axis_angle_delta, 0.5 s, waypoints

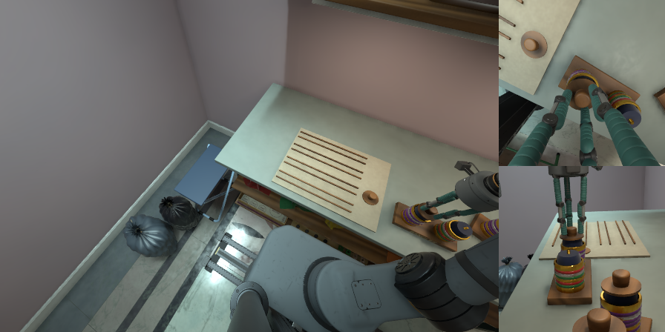R 479 -272 134, 0 -1 -100, 96 -29 0, 36. Base. Camera -2 201 787, 43 24 -87, 49 -87 0

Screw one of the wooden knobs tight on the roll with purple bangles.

position: -0.1 -0.1 0.0; rotation: 0.01 0.00 1.00 59.4
base: 0.0 0.0 0.0
